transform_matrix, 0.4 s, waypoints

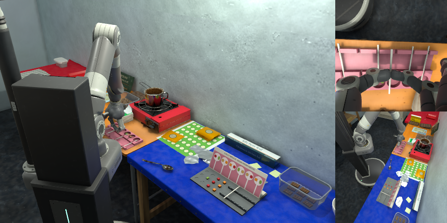R 561 91 52, 6 9 -99, 61 79 11, 0, tips 0 -12 158, 30 113 166, 0 8 160, -30 113 166. Base. Camera -798 -481 917, 87 17 -46, 18 -98 -1
matrix: -0.794 0.605 0.059 0.561 0.608 0.789 0.091 0.091 0.008 0.109 -0.994 0.052; gripper: 0.000; thumb: 0.000 -0.012 0.158; index: 0.030 0.113 0.166; middle: 0.000 0.008 0.160; ring: -0.030 0.113 0.166
base: 0.000 0.000 0.000

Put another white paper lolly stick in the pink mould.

matrix: -0.798 0.598 0.073 0.569 0.603 0.792 0.099 0.105 0.001 0.123 -0.992 0.044; thumb: 0.000 -0.011 0.157; index: 0.030 0.114 0.166; middle: 0.000 0.005 0.159
